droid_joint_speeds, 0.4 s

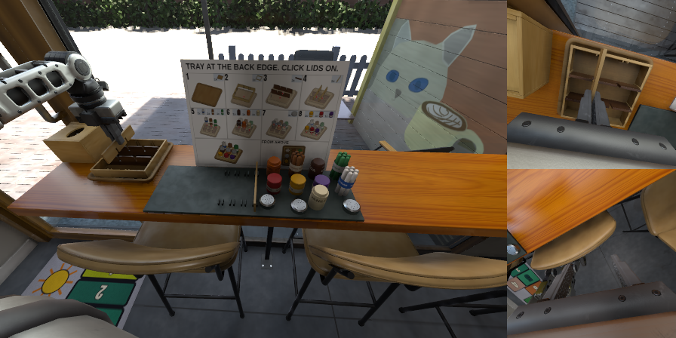R joints 128 70 -117 93 -77 98 20, 421 -416 184, 0 0 -100, 0 -100 0, 70. L joints 82 71 -76 61 84 -91 4, 456 571 82, 5 1 -100, 26 -97 0, 4. Torso joints 479. Base. Head 17 43. Camera 119 25 408, 70 22 -68, 29 -96 0

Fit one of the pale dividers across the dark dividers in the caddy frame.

[0.00, 0.00, 0.00, 0.00, 0.00, 0.00, 0.00, 0.36, -0.05, 0.07, 0.00, 0.12, 0.03, 0.04, 0.05, 1.00, 0.000, 0.000, 0.000, 0.000, 0.00, 0.00]
